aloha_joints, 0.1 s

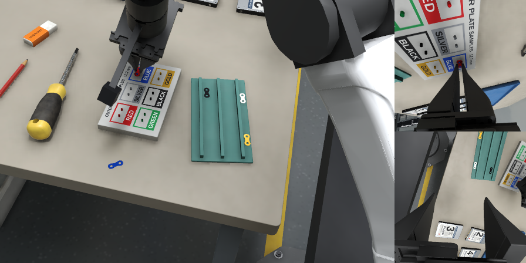R joints 34 -15 115 68 83 104, 242 -101 197, 9 21 -97, 93 33 16, 75. L joints 37 46 77 32 75 -48, 476 -23 26, 18 -45 -87, 98 8 16, 5. Camera 255 495 548, 14 -62 -77, -95 -29 6
[0.639, 0.799, 1.343, 0.559, 1.315, -0.838, 0.07, 0.596, -0.255, 2.016, 1.184, 1.451, 1.823, 1.00]

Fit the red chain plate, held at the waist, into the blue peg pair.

[0.632, 0.810, 1.321, 0.581, 1.297, -0.837, 0.04, 0.596, -0.255, 2.016, 1.184, 1.451, 1.823, 1.00]
